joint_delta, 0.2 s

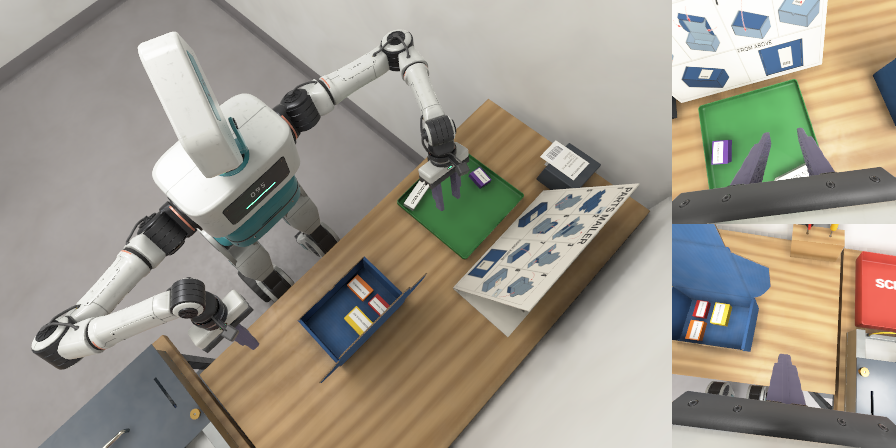R joints 138 66 -106 127 -75 92 62, 390 -267 198, 34 -1 -94, -4 -100 -1, 0. L joints 115 76 -104 110 -89 79 26, 483 372 106, 34 -6 -94, -15 -99 0, 49. Torso joints 285. Base. Camera 655 -131 1212, -30 20 -93, 72 69 -8

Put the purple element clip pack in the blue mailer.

R500499500500500500500500 L476547511410510495341500 B500500500
